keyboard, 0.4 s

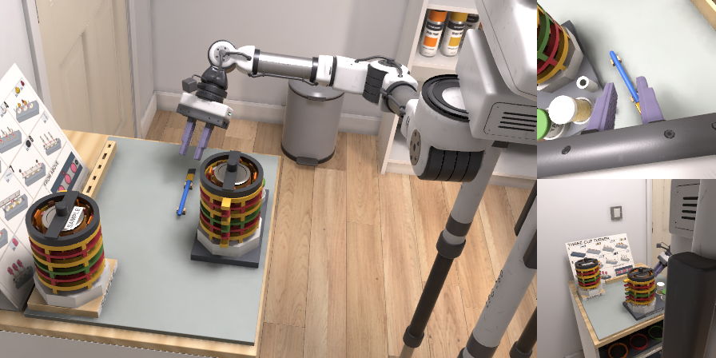R -100 890 1136, -26 74 -62, -92 0 39, 26. Base. Camera 1005, 5 64 76, 100 -8 0

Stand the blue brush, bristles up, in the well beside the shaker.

> a4 f27 s13 k6 q15 j2
